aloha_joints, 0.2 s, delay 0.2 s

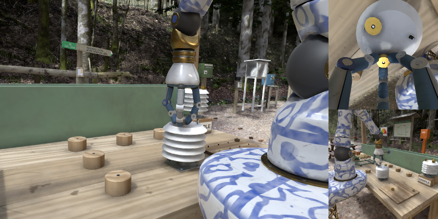R joints -46 8 -41 133 8 41 163, 370 39 140, 0 0 -100, -96 -28 0, 18, tips 0 -17 146, 15 9 146, -14 8 146. Torso joints 520. Camera -109 437 266, 80 -57 -16, -58 -82 4
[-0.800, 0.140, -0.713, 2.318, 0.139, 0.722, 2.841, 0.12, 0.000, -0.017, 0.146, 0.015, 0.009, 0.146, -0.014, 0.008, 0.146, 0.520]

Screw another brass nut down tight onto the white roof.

[-0.766, 0.132, -0.679, 2.317, 0.127, 0.724, 2.614, 0.16, 0.000, -0.019, 0.147, 0.017, 0.009, 0.146, -0.016, 0.009, 0.146, 0.521]
